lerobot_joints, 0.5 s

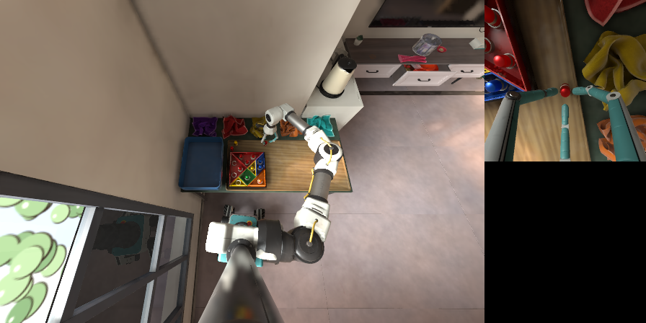R joints 86 25 -100 61 -89 76 -108, 654 -106 787, -1 0 -100, 82 -58 -1, 34, tips 0 -23 199, 20 12 199, -20 12 200. Torso joints 331. Base. Camera 79 0 1830, 36 4 -93, 11 -99 0
{"j1.pos": 86.0, "j2.pos": 24.9, "j3.pos": -100.1, "j4.pos": 60.8, "j5.pos": -89.3, "j6.pos": 75.7, "j7.pos": -108.2, "grip.pos": 19, "thumb_x.pos": 0.0, "thumb_y.pos": -23.5, "thumb_z.pos": 199.3, "index_x.pos": 20.3, "index_y.pos": 11.8, "index_z.pos": 199.4, "middle_x.pos": -20.1, "middle_y.pos": 11.5, "middle_z.pos": 199.7, "t1.pos": 330.9, "forward.pos": 0.0, "left.pos": 0.0, "turn_left.pos": 0.0}

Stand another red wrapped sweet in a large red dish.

{"j1.pos": 84.0, "j2.pos": 23.9, "j3.pos": -100.4, "j4.pos": 59.0, "j5.pos": -90.0, "j6.pos": 74.0, "j7.pos": -108.8, "grip.pos": 12, "thumb_x.pos": 0.0, "thumb_y.pos": -18.5, "thumb_z.pos": 199.3, "index_x.pos": 15.8, "index_y.pos": 9.3, "index_z.pos": 199.4, "middle_x.pos": -14.6, "middle_y.pos": 8.5, "middle_z.pos": 199.7, "t1.pos": 330.9, "forward.pos": 0.0, "left.pos": -0.2, "turn_left.pos": 0.0}
